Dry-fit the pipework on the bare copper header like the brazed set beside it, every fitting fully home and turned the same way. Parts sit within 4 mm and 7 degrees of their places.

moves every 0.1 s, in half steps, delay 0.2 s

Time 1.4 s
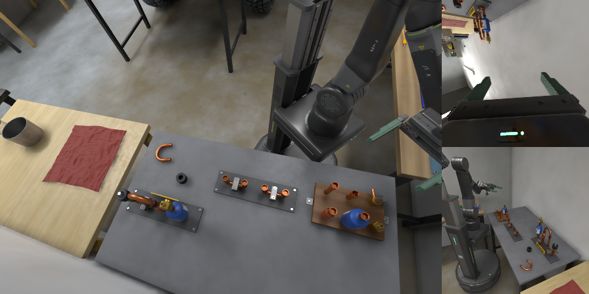C563 R572610288412507453547502412110e583545368

hold
B496500500
B485499500
B471498500
B458497500
B448497500
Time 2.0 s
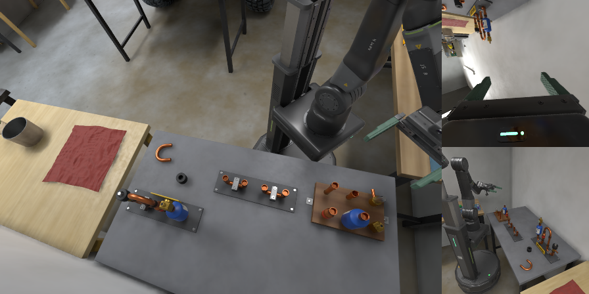C563 R570611291412507453547503412110e582545370

B443497500
B441497500
B443497500
B449497500
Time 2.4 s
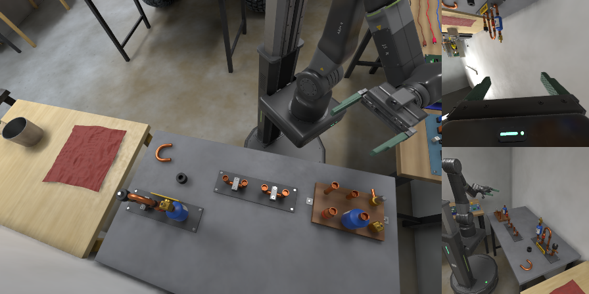C563 R558610308412507453547502412110e569545388

B459497499
B471498499
B484499500
hold
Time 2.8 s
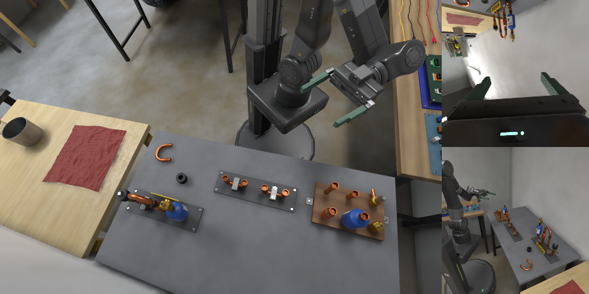C563 R544610327412507453547502412110e555545406

hold
hold
hold
hold
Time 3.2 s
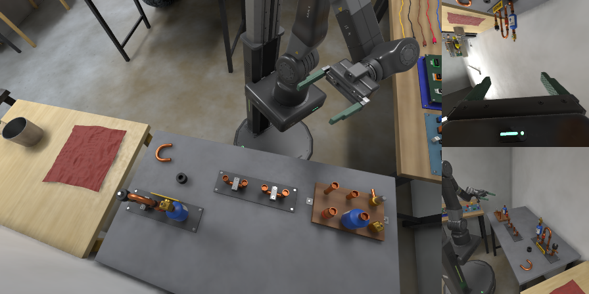C563 R542610329412507453547502412110e553545409

R503510492493500490500
R507522481487500477500
R507526477484502470500
R507528477481504469500
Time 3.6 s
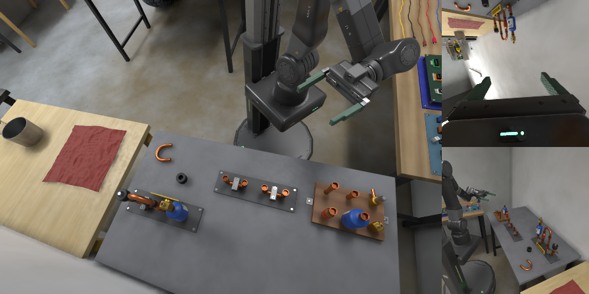C563 R542612328412510453547496412110e553545409

R507528477481504469500
R509528476481504467500
R507528477481506467500
R509526476481508469500
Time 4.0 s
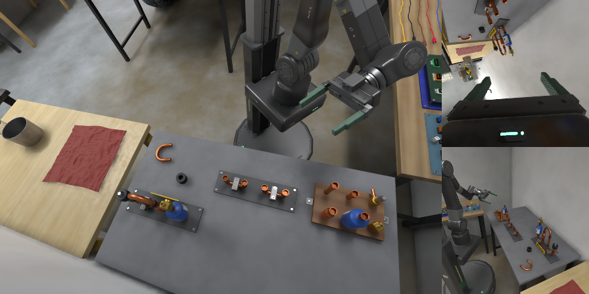C563 R544618323415524453541473413110e555545407

R510526478483508468500
R510526478483508468492
R508526479481510469500
R507526477481510469485
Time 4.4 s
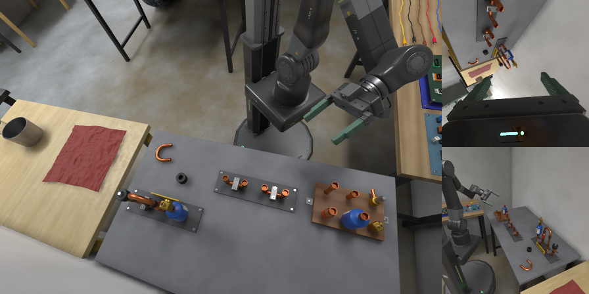C563 R546624317420538453526453416110e556546405

R508526479482510471500
R508526479482512471493
R510524478483514468500
R510524478484514470493
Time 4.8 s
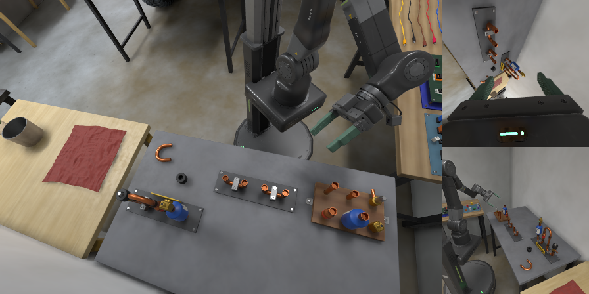C563 R547630312426549454507437422088e557546403

R508524479482514471500
R508524479484516470493
R511524480484516470500
R511526480485516472492
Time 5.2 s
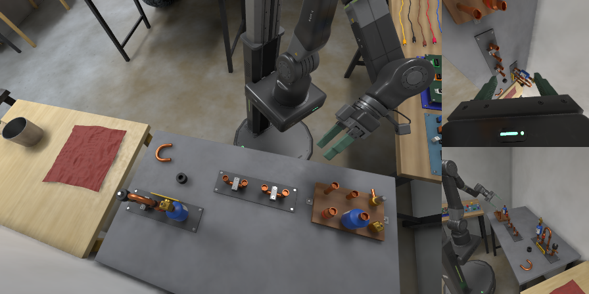C563 R549635308433559454486429431081e558546400

R508524479485518472500
R510524478484518470493
R510524478484518470500
R510522478485518472493
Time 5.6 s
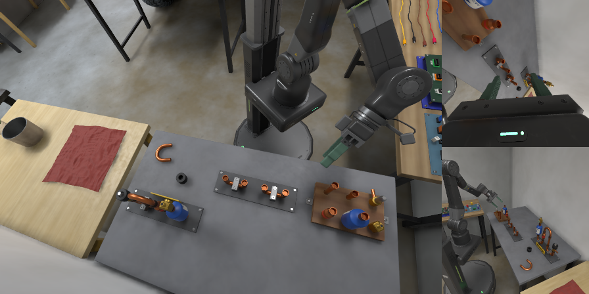C563 R551641303441567455461428443066e560547397

R508522479486520474500
R509522481487520471493
R511524480487520471500
R510522478488520473494
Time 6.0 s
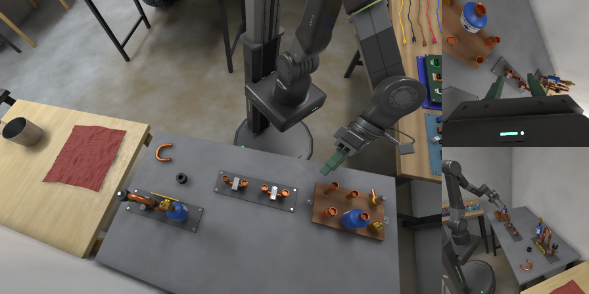C563 R553646298450574455438433459052e561547393

R510522478488520473500
R511522480488522473500
R509522481488522473500
R508522479489522472500
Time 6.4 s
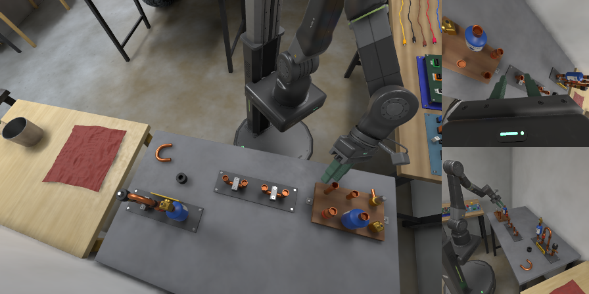C563 R556652292461580455418448479039e562548388

R510522478489522472500
R510522478489522472500
R508520479489522472500
R508520479490522474500
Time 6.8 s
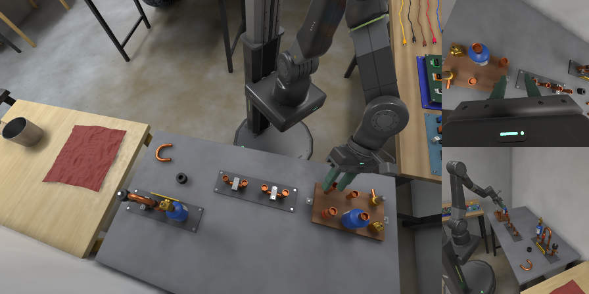C563 R558657287470584454406466498039e562549383

R511520480490524474500
R511522480492524473500
R509522481493522475500
R505518482493518479500
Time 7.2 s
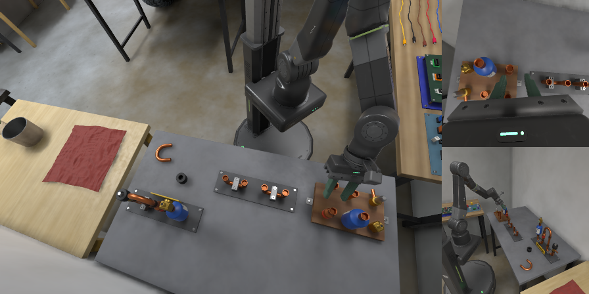C563 R560662282479585452402486517039e563551378

R504510489496512486500
hold
hold
hold
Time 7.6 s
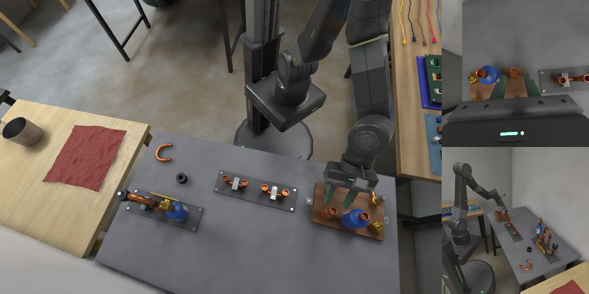C563 R561666279485586451404500529039e563552374

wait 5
R499514494
R497530484
R497536479
R496532482498500501500
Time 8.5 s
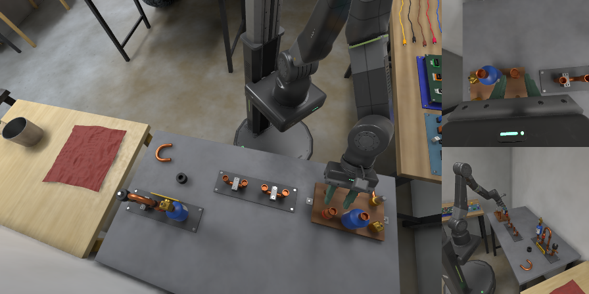C563 R561666279485586451404500529039e564553372

R495526485
R495522489500500500461
R498514495
R499506498
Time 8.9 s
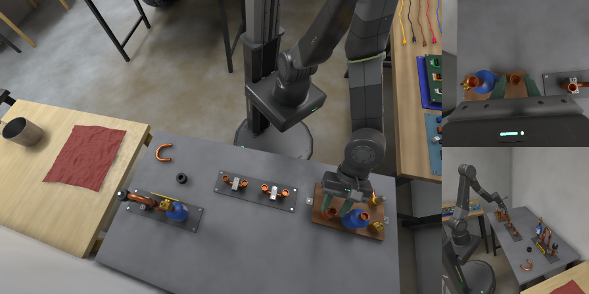C563 R560674274485586451404500529039e564557364

hold
hold
hold
hold
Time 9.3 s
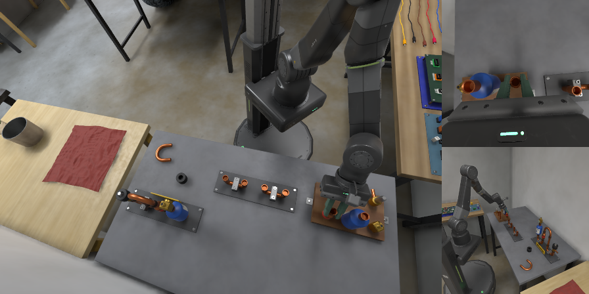C563 R560676273485586451404500529021e565558361

hold
R499478503
R495458504498498501500
R483450510494498501500
R465448516491498500500
R442448527496496502500
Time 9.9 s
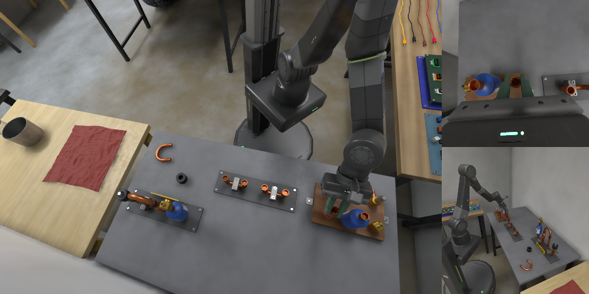C563 R559671273485585450404500528021e564556365

R421450538
R410456543501500502500
R408460544501502502500
R408464544
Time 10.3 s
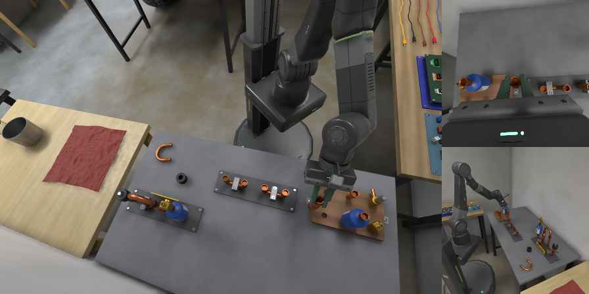C563 R547661278486584447403500526021e558551377

R406466545503502501500
R410472543503504501500
R417480540502504499500
R437496531502502499500
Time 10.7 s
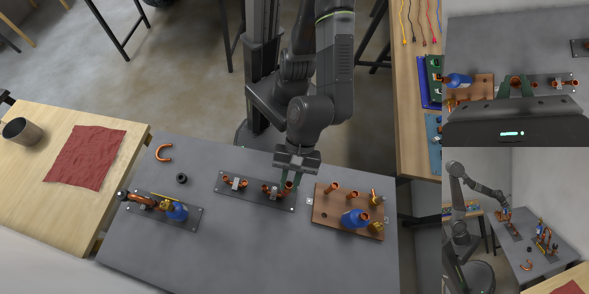C563 R524652289485584448404500527021e552548389

R459508521504502500500
R481510511
hold
R501500502
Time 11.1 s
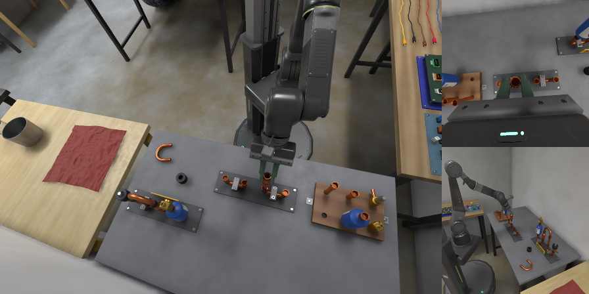C563 R512652294485585450404500528021e549547392

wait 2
R501508502
R502518504502500499500
R501522502
R501520502
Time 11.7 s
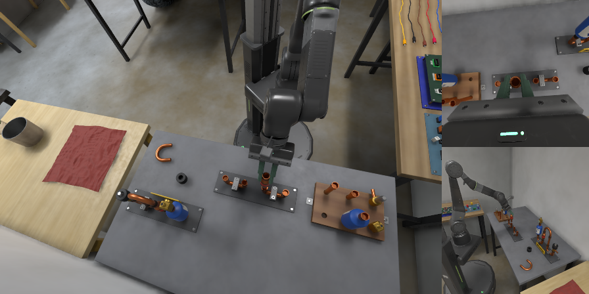C563 R512653295485586451404500529021e549547391

R501516502
R501514502
R501516502
R501516502
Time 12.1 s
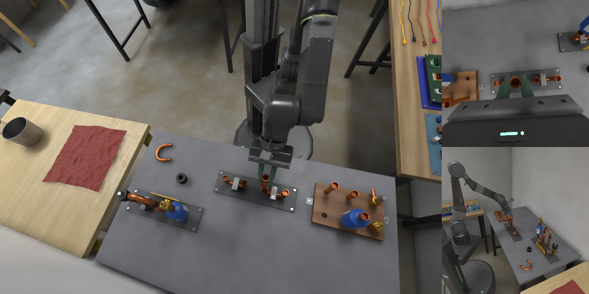C563 R512658295485586451404500529021e548548388

R501520502
R501524502
R501528502502500499500
R499528503504500498500
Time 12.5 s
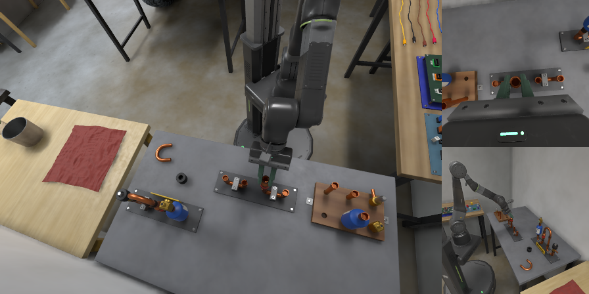C563 R512661295485586451404500529021e548548386

R499528503
hold
R501530502
hold
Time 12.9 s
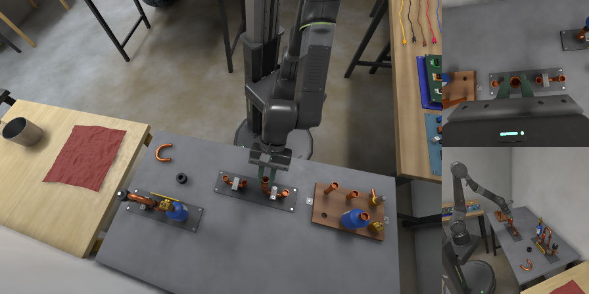C563 R512663295486585450404501528021e548549384

hold
R499520503
R499510503504500500500
R499504503503500501500
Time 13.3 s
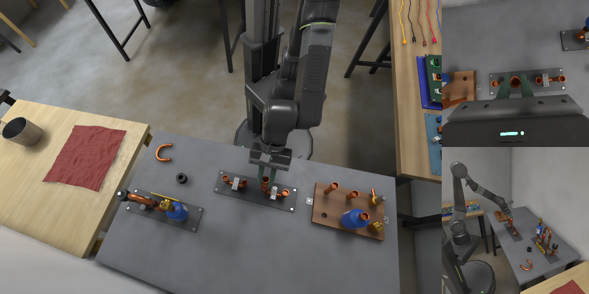C563 R512663295485585450404500528021e548549384

R499498503
R499496503
hold
hold
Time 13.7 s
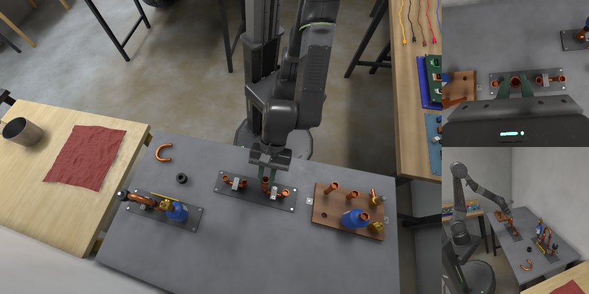C563 R512663295486586450404500528021e548549385

R501498502500500500500
hold
hold
hold
R501498502500500500516
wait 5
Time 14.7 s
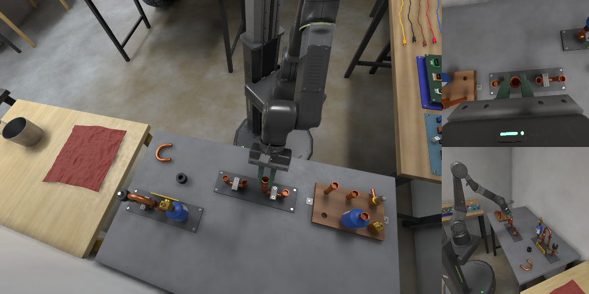C563 R512663295486586451404501528022e548549385

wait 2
R505484511501500502500
R509468520
R518462520496502500500
R529470515492504497500
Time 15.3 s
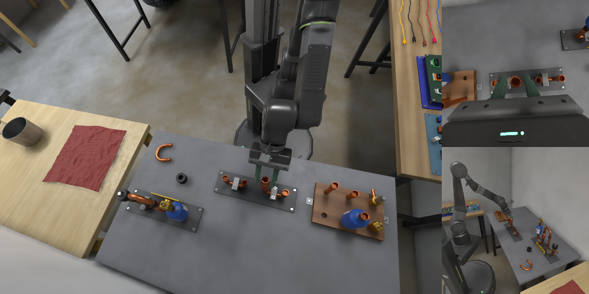C563 R512661296486586451404500528037e548548386

R552484507497504493500
R575496501505506491500
R591506498509508491500
R599512495511508491500
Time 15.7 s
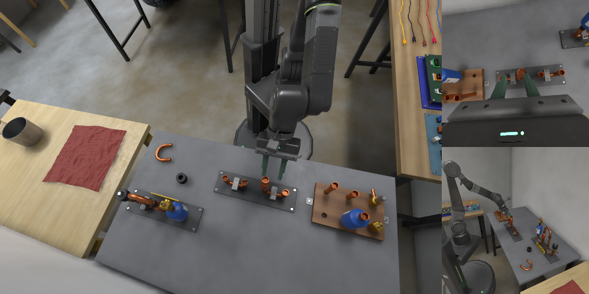C563 R517655299486584448405503530037e551546395

R600516492514510492500
R599518490514510496500
R599520490513512499500
R598520488509514500500
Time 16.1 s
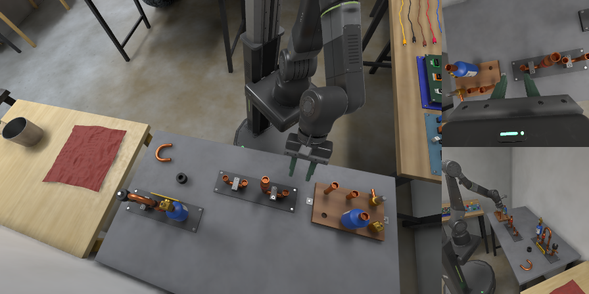C563 R540657297488589457408506538037e554547394

R596520489507514501500
R594520488505514502500
R594522488502516505500
R595520486499518507500
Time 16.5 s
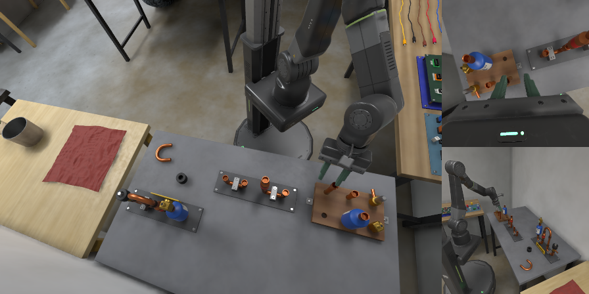C563 R558661295484592465411503546037e561549385

R595520486496520506500
R591520487493520508500
R590522485490520507500
R585522483487520506500
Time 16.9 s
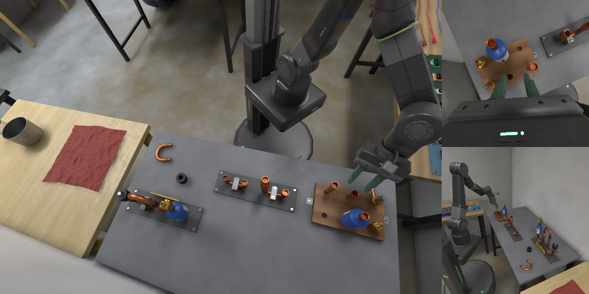C563 R582666292474591468420498559037e574553376

R568520485489516505500
R546516490491512504500
R523508496
R506502499
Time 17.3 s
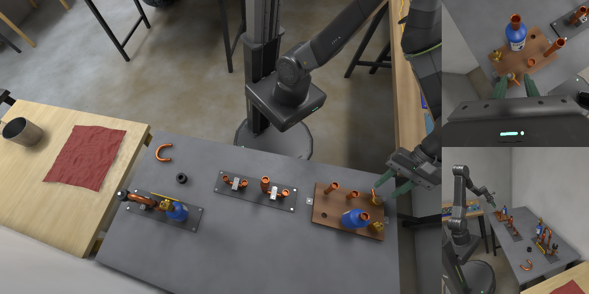C563 R600671288464587466429499570037e588560368

hold
hold
hold
hold
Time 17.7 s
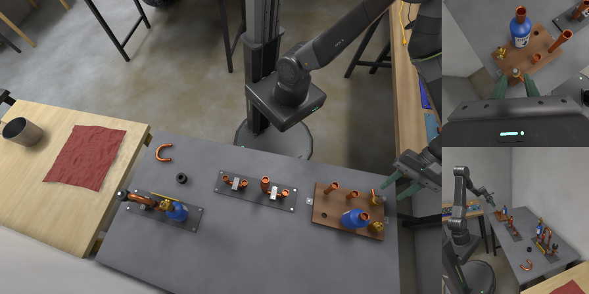C563 R604673287463586465431500572037e591562367

hold
R496498502
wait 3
R491514495
R483530488
R483534486
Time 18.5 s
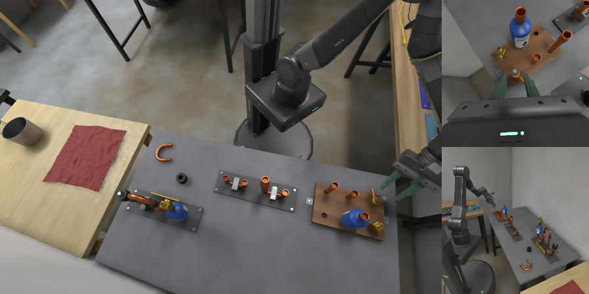C563 R603672287463586465431500572037e590562367

R483532488
R487528491
R490522492499500498464
R491514495
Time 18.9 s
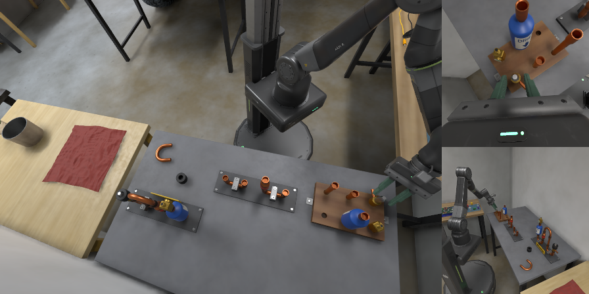C563 R600679284463586465431500572037e592565362

hold
hold
hold
hold
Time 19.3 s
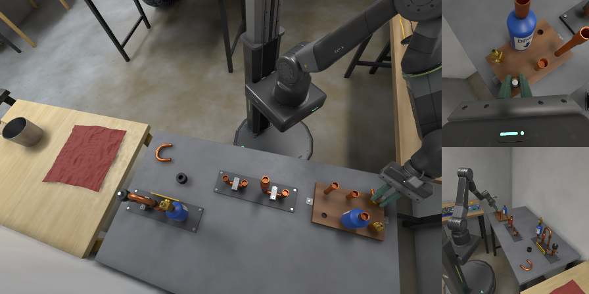C563 R598683283463586465431500572017e592566360

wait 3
R501498502
hold
R500498500
hold
hold
R497478503
R496458506500498500500
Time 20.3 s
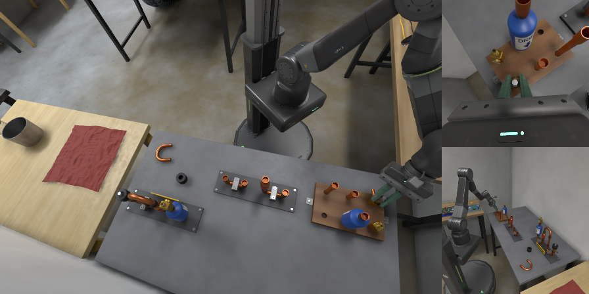C563 R599683283463586465431500572017e592567359

R490450516504488498500
R479454525511480499500
R465466538516476501500
R454478548522474505500
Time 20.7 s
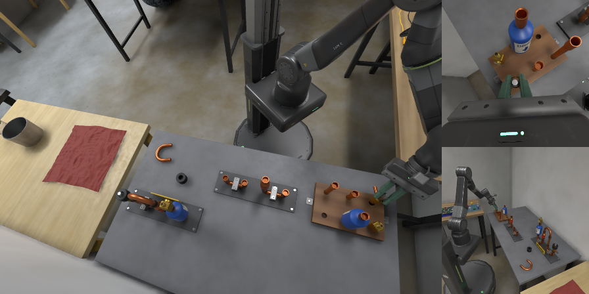C563 R598676284465587464428500569017e588562364

R443486548525474506500
R437488544526474504500
R426488540527476501500
R418488537528476498500
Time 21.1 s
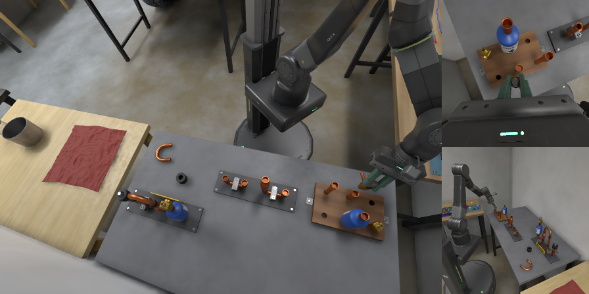C563 R588671293469591471416488553017e579556372

R410488534526476495500
R405486532524476491500
R404484531520474486500
R405484528517476484500
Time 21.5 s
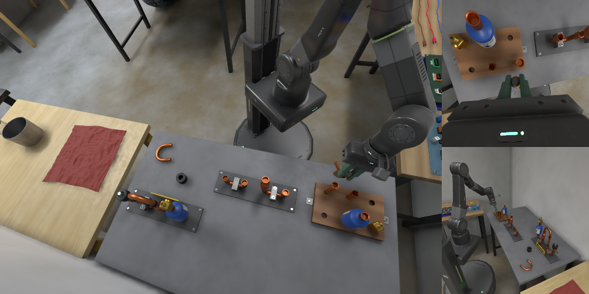C563 R570669301475596485408481533017e569552377

R403484524512476483500
R403484522507476481500
R402486521502478481500
R403484518498478481500
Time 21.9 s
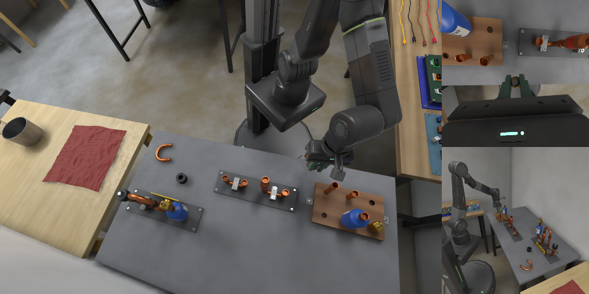C563 R549666307489599494401490513017e558549382

R404484515494478481500
R403484513487478482500
R402484512483476486500
R402482507479476488500
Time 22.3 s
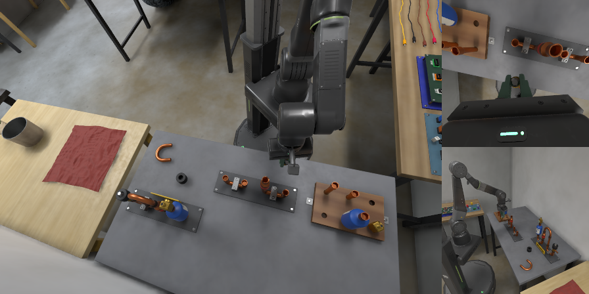C563 R527663311506599492400506496017e549548385

R406484501476476491500
R409486498474476496500
R417486492471476500500
R425488486472476502500
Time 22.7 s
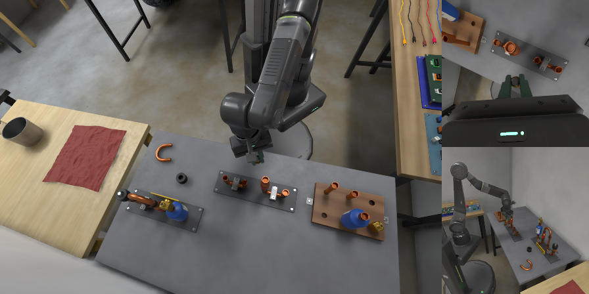C563 R505659312520596479404515477017e540549385

R431492479474474505500
R437498474477476506500
R452512478480478505500
R469522485485482500500
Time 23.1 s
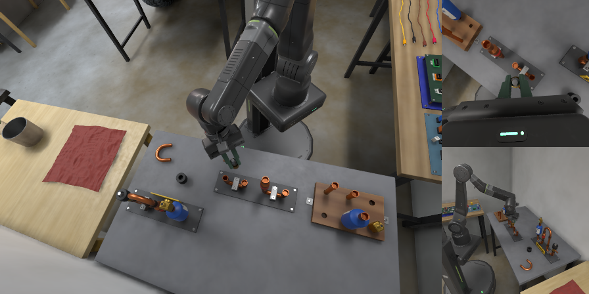C563 R488657309524590464410507457017e531551382

R486516493491490500500
R497504499498496501500
hold
hold
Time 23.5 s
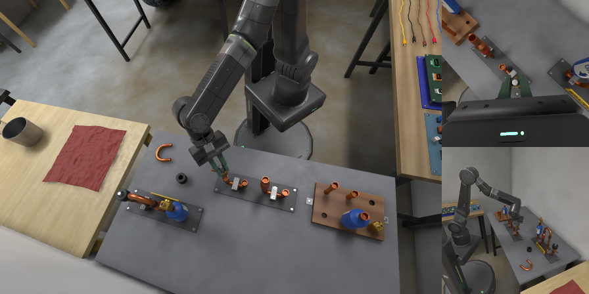C563 R480661305529586457416500445017e523555377

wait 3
R503500501
hold
hold
R503498501
